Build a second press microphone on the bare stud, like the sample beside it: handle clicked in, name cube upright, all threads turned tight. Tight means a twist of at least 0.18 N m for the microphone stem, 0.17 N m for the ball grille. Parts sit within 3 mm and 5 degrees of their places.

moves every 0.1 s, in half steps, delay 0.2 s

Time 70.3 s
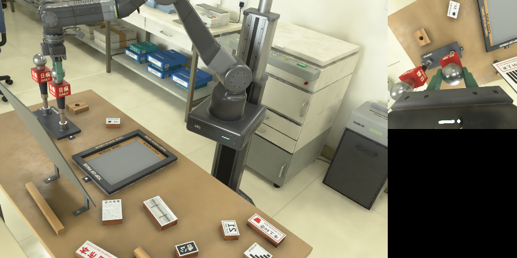C533 R398645533500600500549500413048e486559541

hold
hold
hold
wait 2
R503498501500492500500
R503498501500454500500
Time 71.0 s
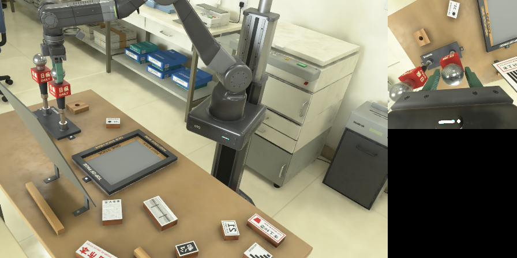C533 R398646533500600500549500413061e486559541

R503498501500414500500
R503496501500394500500
R503496501500390500500
R503498501500390500500
R503498501498390501500
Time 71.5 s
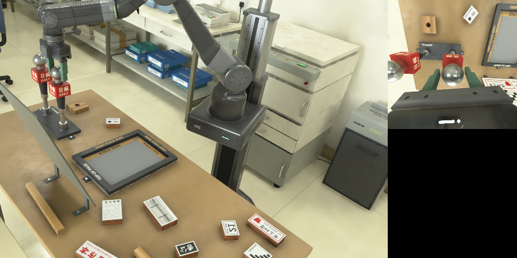C533 R398646533500600500581500441061e486559541

R503498501498390501500
R503496501500390500500
R503498501500390500500
R503498501500388500500
R504498502500388500500
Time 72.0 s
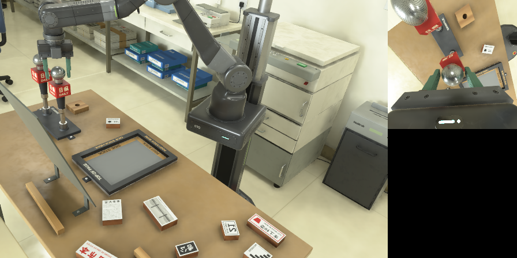C533 R398645533500600500588500547061e486559541

R503496501500390500500
R503496501500390500500
R503498501500390500500
R504498500500390500500
R504498500500390500500
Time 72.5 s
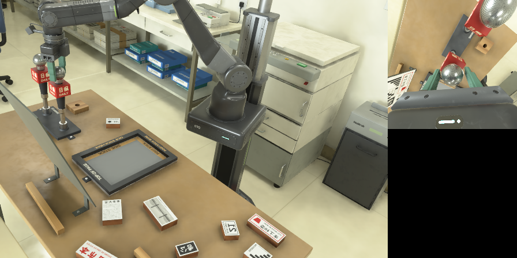C533 R398645533500600500505500600061e486559541

R503496501500390500500
R503498501500390500500
R503498501498390501500
R503498501498388501500
R504496502501388502500
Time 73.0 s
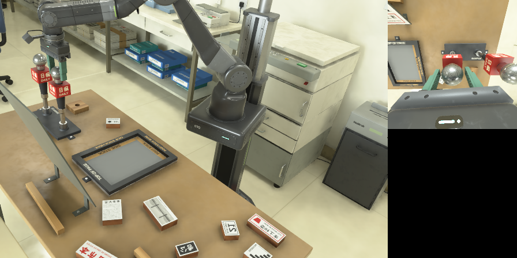C533 R398645533501600500417500556061e486559541

R503496501501398502460
R503496501500436500460
R503498501500476500460
hold
R503498501500500500460
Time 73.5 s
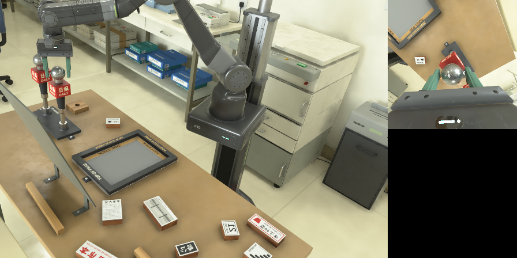C533 R398645533500600500404500471061e486559541

R503498501500500500490
R503498501500508500490
R503498501500546500490
R503498501500586500500
R503498501500606500500
R503498501500610500500
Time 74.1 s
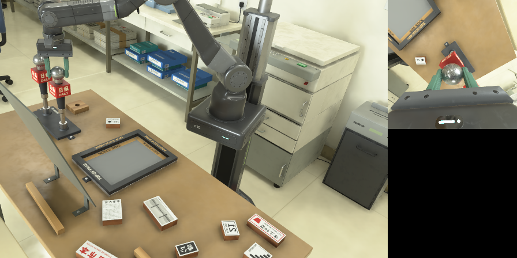C533 R398645533500600500402500483048e486559541

R503498501500610500500
R503498501500610500500
R503498501500610500500
R503498501500610500500
R503498501500610500500
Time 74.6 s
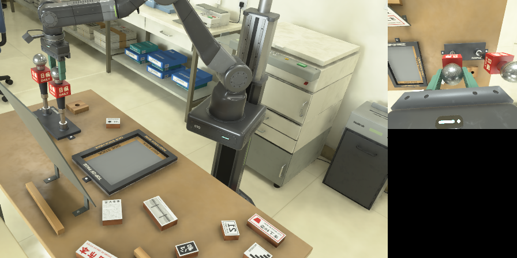C533 R398645533500600500432500574048e486559541

R503498501500610500500
R503498501500610500500
R503498501500610500500
R503498501500610500500
R503498501500610500500
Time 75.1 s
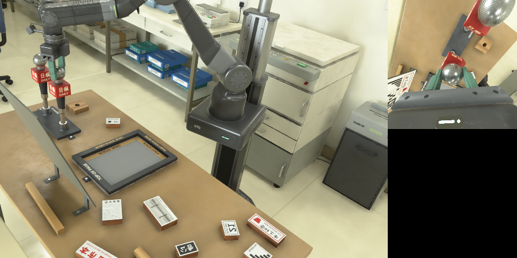C533 R398645533500600500527500596048e486559541

R503498501500610500500
R503498501500612500500
R503498501500612500500
R503498501500610500500
R503498501500610500500
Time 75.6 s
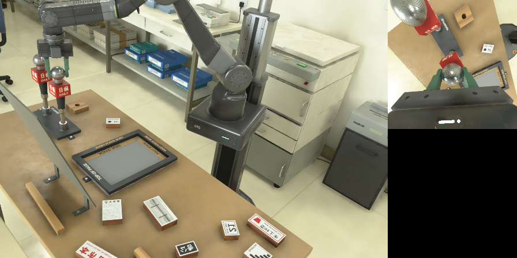C533 R398645533500600500596500527048e486559541

R503498501500610500500
R503498501500610500500
R503498501500602500500
R503498501500564500500
R503498501500524500500
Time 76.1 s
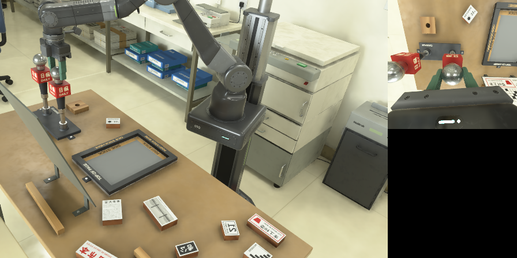C533 R398645533500600500573500432048e486559541

hold
hold
R503498501500500500513
hold
hold
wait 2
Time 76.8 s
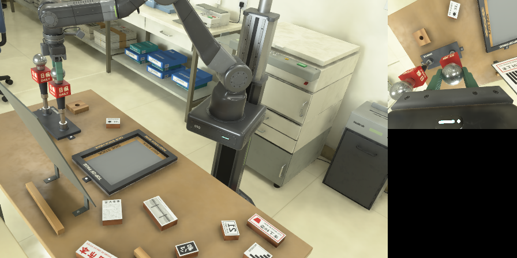C533 R398645533500600500550500414048e486559541

hold
R503498501500492500500
R503498501500454500500
R503498501500414500500
R503498501498394501500
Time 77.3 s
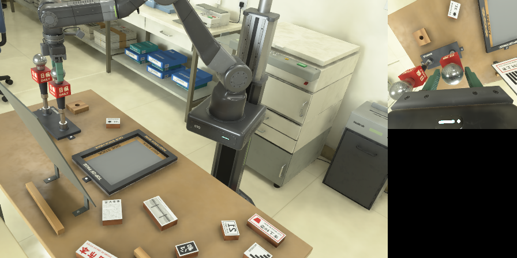C533 R398645533500600500552500415061e486559541

R503498501498390501500
R504498502500390500500
R503498501500390500500
R503498501500390500500
R503498501500390500500
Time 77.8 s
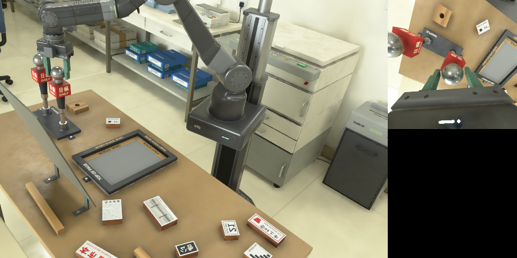C533 R398645533500600500599500490061e486559541

R504498500500390500500
R503498501500390500500
R503498501500390500500
R503498501500390500500
R503498501500390500500
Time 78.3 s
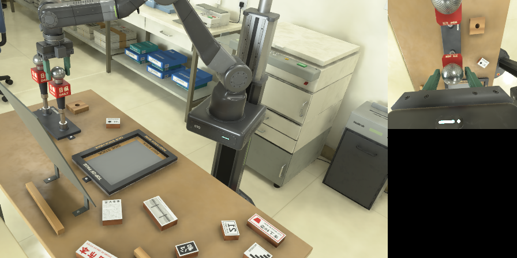C533 R398645533500600500561500580061e486559541

R503498501500390500500
R503498501500390500500
R503498501500390500500
R503498501500390500500
R504498502498390501500
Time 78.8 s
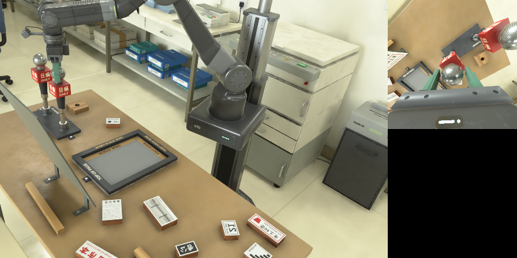C533 R398645533500600500473500596061e486559541

R504496502498390501500
R503496501500390500500
R502498499501390502500
R503500501500398500460
R504498502500436500460
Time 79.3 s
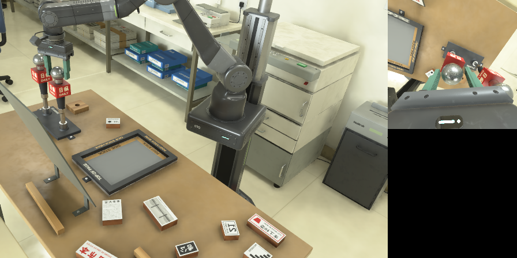C533 R398645533500600500402500518061e486559541

R503498501500476500460
R503496501500496500460
R503496501500508500490
R503496501500546500490
R503498501500586500490
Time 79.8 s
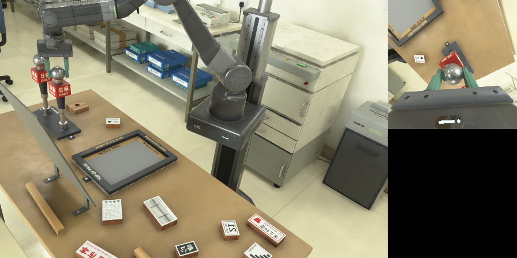C533 R398645533501600500405501469048e486559541

R503498501500606500500
R503496501500610500500
R503496501500612500500
R503498501500610500500
R503498501500610500500
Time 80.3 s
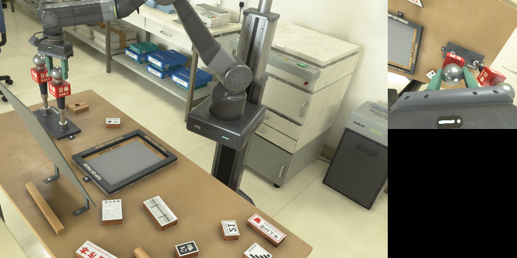C533 R398645533500600500408500540048e486559541

R503498501500610500500
R503498501500610500500
R503496501500610500500
R503498501500610500500
R503498501500610500500
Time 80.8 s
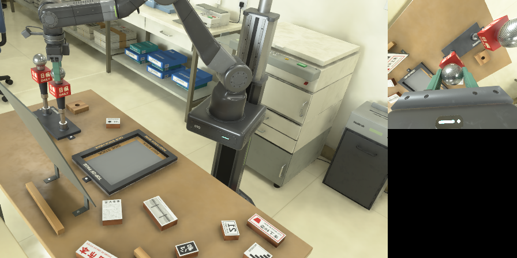C533 R398645533500600500477500597048e486559541

R503498501500610500500
R503498501500610500500
R503498501500610500500
R503496501500612500500
R503498501500612500500
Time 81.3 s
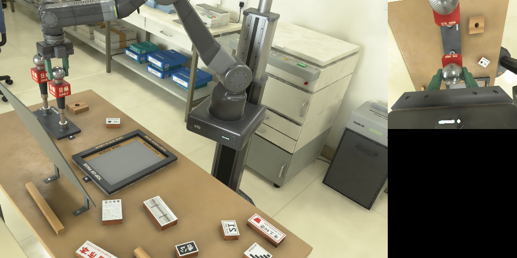C533 R398645533500600500578500563048e486559541

R503498501500610500500
R503498501500610500500
R503498501500610500500
R503498501500610500500
R503496501500602500500
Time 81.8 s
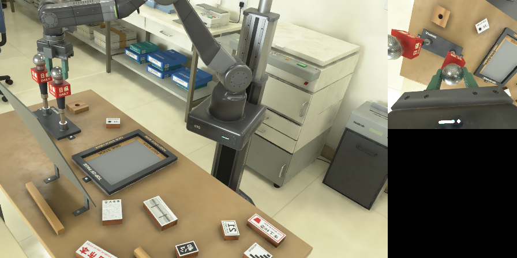C533 R398645533500600500594500466048e486559541

R503496501500564500500
R503496501500524500500
hold
hold
hold
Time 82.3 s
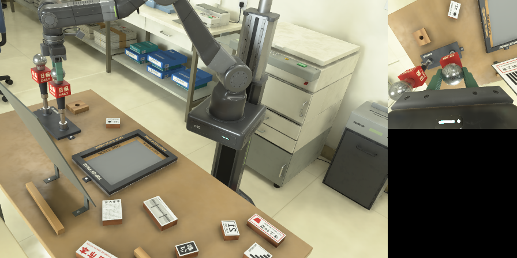C533 R398646533500600500551500414048e486559541

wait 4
R503496501498500501513
hold
hold
R503496501500500500500
hold
hold
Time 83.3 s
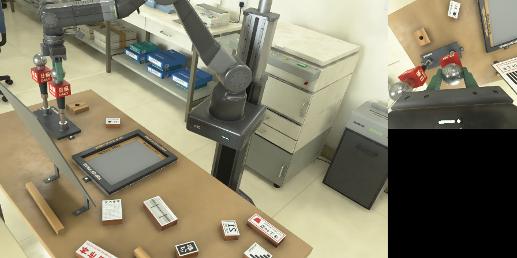C533 R398646533500600500550500414048e486559541

hold
hold
R503498501500474500500
R503498501500428500500
R503498501500396500500
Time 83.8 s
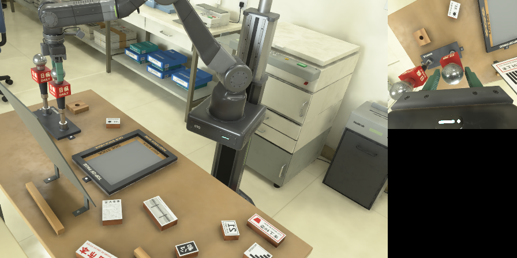C533 R398645533500600500550500414061e486559541

R503498501500386500500
R503498501500384500500
R504498500500384500500
R504498500500384500500
R503498501500384500500
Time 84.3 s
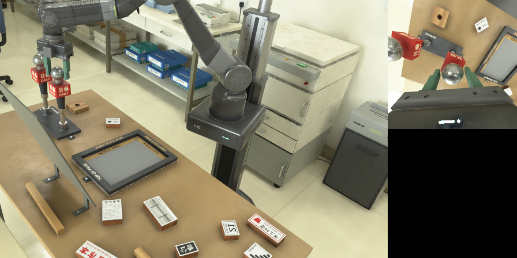C533 R398645533500600500596500473061e486559541

R504498502500384500500
R504498502500384500500
R503498501500384500500
R503498501500384500500
R503498501500384500500
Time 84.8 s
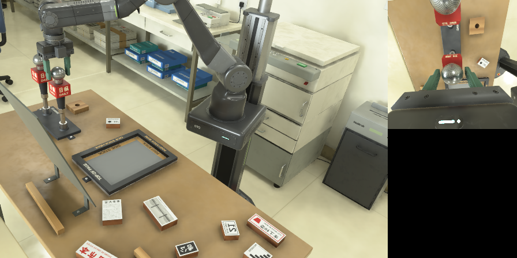C533 R398645533500600500569500572061e486558541

R503498501500384500500
R503498501500384500500
R503498501500384500500
R503498501500384500500
R503498501500384500500
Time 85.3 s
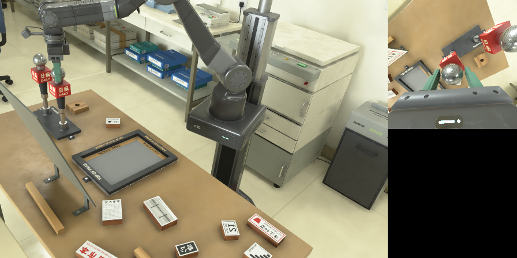C533 R398645533500600500459500591061e486558541

R503498501500384500500
R503498501500384500500
R503498501500384500500
R503496501500384500500
R503496501498410501481
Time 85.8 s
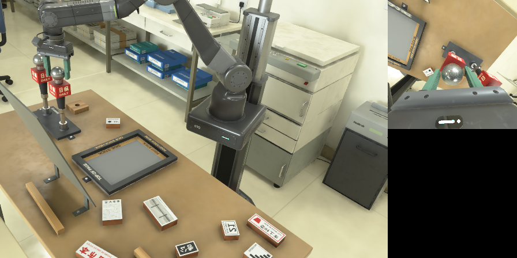C533 R398645533500600500400500507061e486559541

R503498501498456501500
R504498502501488502500
hold
hold
hold
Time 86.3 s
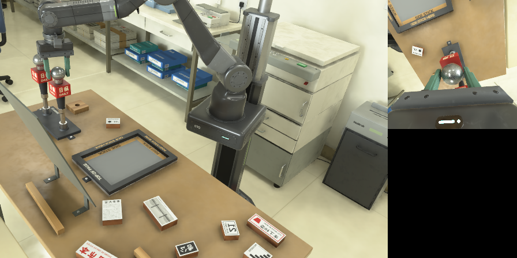C533 R398645533500600500415500447049e486559541

R503498501500524500493
R503498501500568500504
R503498501500600500500
R503498501500610500500
R503498501500612500500
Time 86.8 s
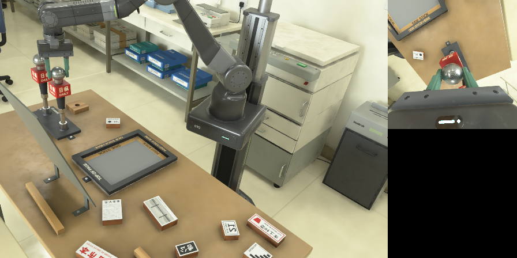C533 R398645533500600500405500467048e486559541

R503498501500612500500
R503498501500610500500
R503498501500610500500
R503498501500612500500
R503498501500612500500
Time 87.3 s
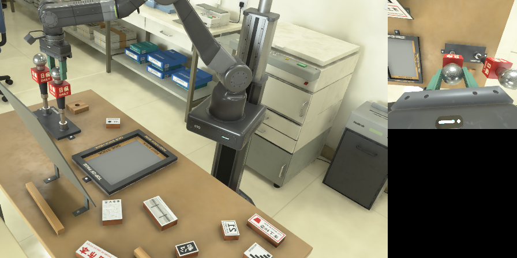C533 R398645533500600500423500564048e486559541

R503498501500612500500
R503498501500612500500
R503498501500610500500
R503498501500610500500
R503498501500612500500
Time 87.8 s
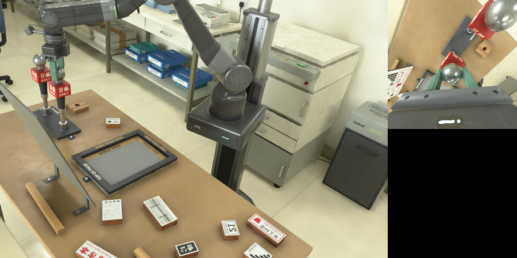C533 R398645533500600500516500599048e486559541

R503498501500612500500
R503498501500610500500
R503498501500610500500
R503498501500602500500
R503498501500588500500
